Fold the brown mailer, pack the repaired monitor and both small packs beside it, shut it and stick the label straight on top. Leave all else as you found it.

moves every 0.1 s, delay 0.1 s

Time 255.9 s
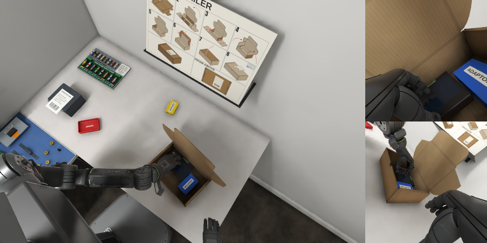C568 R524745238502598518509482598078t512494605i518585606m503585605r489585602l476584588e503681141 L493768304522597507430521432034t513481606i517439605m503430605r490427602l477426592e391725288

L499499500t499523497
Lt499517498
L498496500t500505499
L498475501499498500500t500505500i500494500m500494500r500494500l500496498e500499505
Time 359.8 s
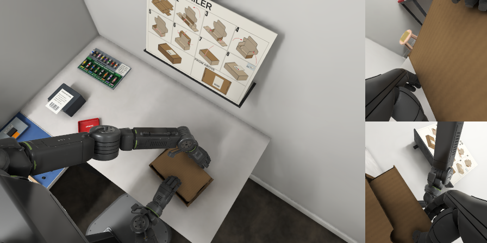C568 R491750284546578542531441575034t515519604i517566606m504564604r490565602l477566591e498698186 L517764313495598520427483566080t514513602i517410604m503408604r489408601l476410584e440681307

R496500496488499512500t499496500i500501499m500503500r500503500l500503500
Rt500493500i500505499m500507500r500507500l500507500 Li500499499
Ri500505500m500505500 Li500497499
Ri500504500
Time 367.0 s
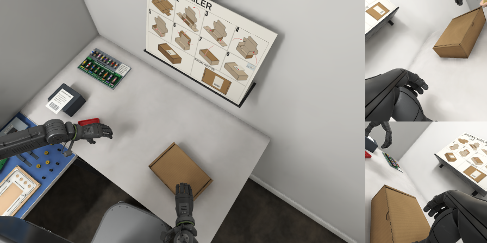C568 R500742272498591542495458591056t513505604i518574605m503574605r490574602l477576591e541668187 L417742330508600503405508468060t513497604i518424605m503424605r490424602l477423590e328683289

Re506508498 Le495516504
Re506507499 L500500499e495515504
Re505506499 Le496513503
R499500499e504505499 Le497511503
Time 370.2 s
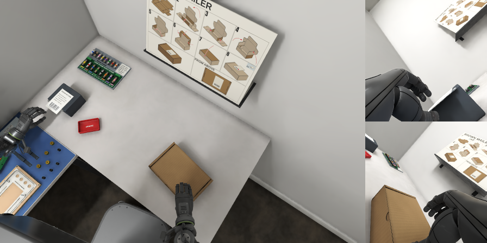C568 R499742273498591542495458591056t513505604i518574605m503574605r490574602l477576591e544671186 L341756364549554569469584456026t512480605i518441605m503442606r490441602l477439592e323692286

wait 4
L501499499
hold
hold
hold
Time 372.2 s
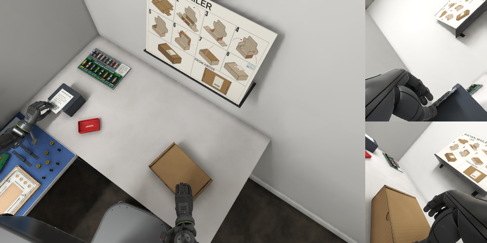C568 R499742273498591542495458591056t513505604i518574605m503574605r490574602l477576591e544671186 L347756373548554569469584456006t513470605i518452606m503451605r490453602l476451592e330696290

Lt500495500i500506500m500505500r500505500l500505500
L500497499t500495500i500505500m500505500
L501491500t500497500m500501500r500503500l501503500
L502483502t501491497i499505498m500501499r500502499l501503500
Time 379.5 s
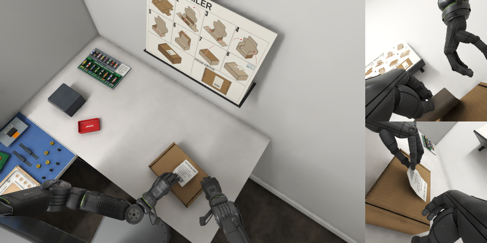C568 R527748277506600503462500593038t513514605i518565605m503564606r490566603l477567592e548662195 L495747288557561555457580457000t513464604i520457606m503456605r490459601l477460592e387723271

L497516497498500502500
L497512497
L498507498
hold
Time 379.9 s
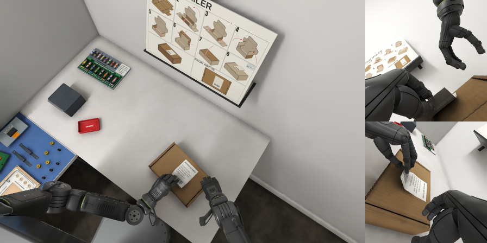C568 R527748277506600503462500593038t513514605i518565605m503564606r490566603l477567592e548662195 L494751287556563554456578456000t513464604i520456606m503456605r490459601l477460592e387723270

hold
hold
R485499515
R471499531e501515529
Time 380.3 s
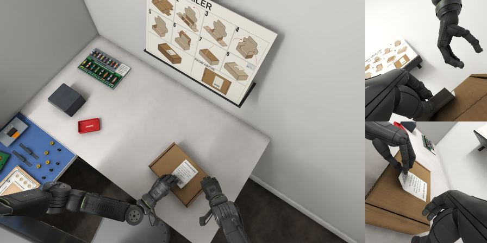C568 R526748277506600503462500593038t513514605i518565605m503564606r490566603l477567592e548663196 L494752287556563554455578456000t513464604i520456606m503456605r490458601l477460592e387723270

R460499544
R457501548
R458511545 Lt503485494i497512495m501507497
R462520539
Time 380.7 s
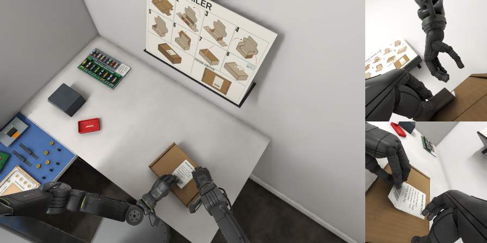C568 R515748290506600502462500593038t513514605i518565605m503564606r490566603l477567592e547671210 L494752287556563554455578456000t513464604i519456606m503456605r490458601l477460592e387723270

R473522526
R485519514
R493515505
R497512501
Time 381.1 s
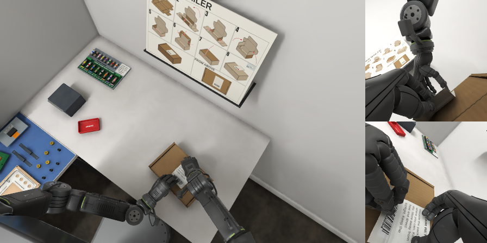C568 R507755299506600502462500593038t513514605i518564605m503564605r490566603l477567592e544678218 L494752287556563554455578456000t513465604i518457606m504456605r490458601l477460592e387723270

R499510499
Lt503487495i499509496m500504497
Rm500501500 L499499501t501496499i500503499m500501499
R500509498i501503501 L500498501t500501500i500499500m500499500r500499500
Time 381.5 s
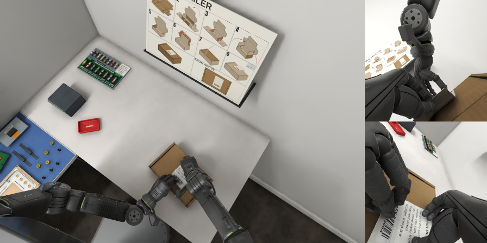C568 R507755300506600503462500593037t512513604i517562605m503564605r490566603l477567592e544679218 L494752287556563554455578456000t513465604i518457606m504456605r490459601l477460592e388723270

Ri501504501 L500497501t500501500i500499500m500499500r500498500l500498500
Lt500502500i500498500m500498500r500497500l500497500
Ri501505501 L499498499t500502499i500497500m500497500r500497500l500496500
L497498498t500505499i500493500m500494500r500494500l500494500
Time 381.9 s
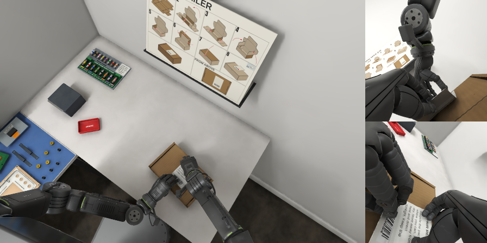C568 R507755300506600503462499593038t513513604i517562605m503564605r490566603l477567592e544679218 L495751287556563554455578456001t513468605i518455606m504455605r490456601l477458592e388723270

Ri501506501 L494498495t500511499i500488500m500489500r500490501l499485500e496501501
Rt500502501 L491497492t500512499i500489500m500490501l499488500e493501501
L486494487t499510499r499491501l500492500
Ri500507501 L482489482t500507499l500494500
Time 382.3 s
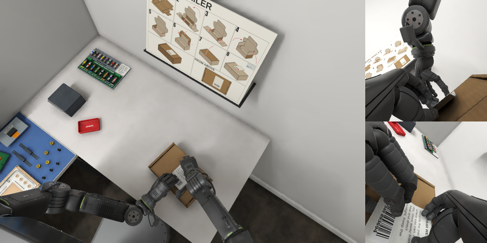C568 R506755299506600503462499593037t513514605i519562605m503565605r490566603l477567592e544679218 L493751286556563554455578456022t513479604i518444605m504444605r490447602l477445592e386723270

L478480477m500499500
Rt495504500i499508501 L475473475t500505499r500498500
Ri499507501 L481477483t500498501
Rt496502499 Lt500496501
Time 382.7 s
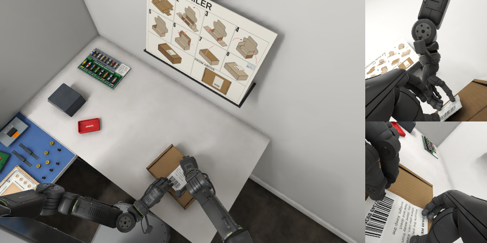C568 R506755299506600503462499593038t515514605i518565605m503565605r490566603l477567592e544679218 L486745279556563554455578456029t513484603i518442606m504443605r489442602l477441592e379725268

Lt500495501
Rt496501499
hold
hold
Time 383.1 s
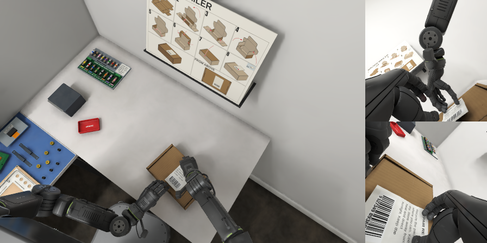C568 R506755299505600504462498593037t512515604i518565605m503565605r490566603l477567592e544679218 L484742277556563554455578456024t513479604i518442606m504443605r489442602l477441592e378725268

Rt498500500i500506500
hold
Rt499499500 L501501502
L502502502
hold
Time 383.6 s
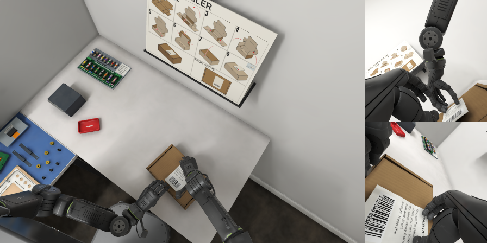C568 R506755299506600504462499593037t512515604i518565605m503565605r490566603l477567592e544679218 L485743278556563554455578456024t513479604i518442606m504443605r489442602l477441592e378725268

L501501502
Rt500499500i500506501
hold
Rt500498500
R500506497t500498501 L495500506499502500500t500504500i500496500m500496500r500496500l500496500
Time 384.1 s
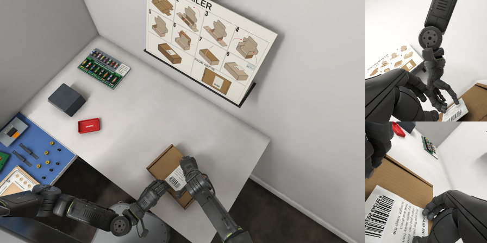C568 R506755299505600504462498593037t512515604i518565605m503565605r490566603l477567592e544679218 L485743278556563554455578456024t513479604i518442606m504443605r489442602l477441592e378725268

R494500492 L479499521496509500500t500509500i500491500m500490500r500491500l500491500e469491528
R487494485t501497501 L462498537494516500500t500514500i500486500m500486500r500489500l500485500e445479547
R478493478i501504501m500499500 L449495547492521499500t500517500i500483500m500484500r500486500l500484498e430466557
R475494476t501500500i501500501 L442494551491523499500t500519500i500482500m500482500r500483500l500485496e426455555
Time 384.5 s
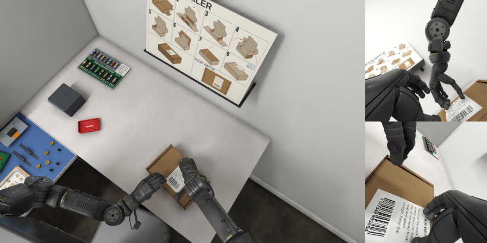C568 R503755296506600503462500593042t512513605i518570606m503565605r490566603l477567592e544679215 L476743287563565542449575458050t513492605i518429606m503429606r489430602l476425592e365720280

R481502481500499499500i500495500 L441493551491523499500t500518499i500486500m500482500r500483500l501490496e430448547
R490508488t500501500 L443493551492523499500t500513498i500491499m500487499e437447536
R497509495i500496499 L447494549492523499500i500494498r500493500l500494497e446449527
R499505498 L451497547492521500500r500495500e460449526
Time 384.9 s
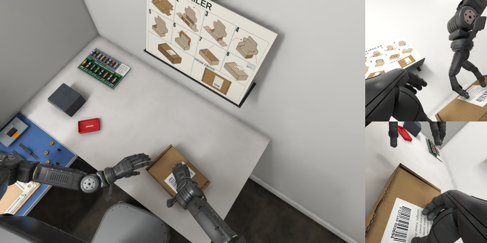C568 R499755292507600503462500592039t512513605i518566606m503564605r490566603l477567592e544681213 L459740303572567519441573466080t513510603i518414605m503411605r489413603l477415588e343703294

R496498495i500498500 L463500534494515501500t500501500m500499500e476460522
R493492491i500498500 L478502519495508502500e488476514
R488491486 Le496490506
R485494483 L497499500
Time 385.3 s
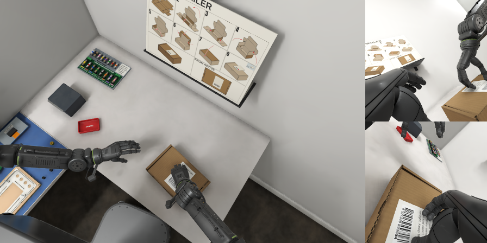C568 R497754290507600503462500592038t512514605i517564605m503564605r490566603l477567592e544680212 L450740312573568505436571470080t513511603i518411604m503410605r489410603l477413586e337693299

R487503486 L499499498500501500500
R491510492i500501500
R496510497
R499504499t500498500i500502500m500502500r500501500l500502500 L500500500
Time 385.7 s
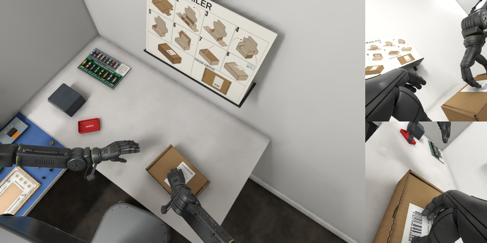C568 R493756286507600503461500592038t512514605i517564605m503564605r490566603l477567592e543682211 L449740311573568505436571471080t513511603i518411604m503410605r489410603l477412586e337693299

R504483494t500493500i500508500m500508500r500507500l500507500
R509463488t500487500i500517500m500513500r500513500l500509499
R520457474t500485500i500517500m500516500r500515500l500511498
R531465460i500511500m500511500
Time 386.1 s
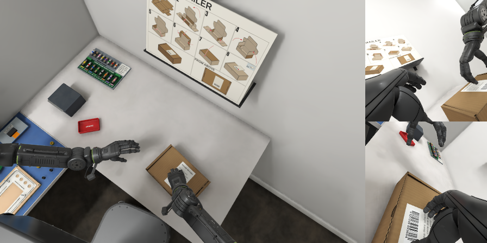C568 R496748283507600503462500592062t512502605i517579606m503576606r490577603l477576591e546676206 L450740312573568504436571471080t513511603i518411604m503410605r489410603l477412586e337693299

R540478449
R544485444l500503499
R546490442i500499500
R544491444
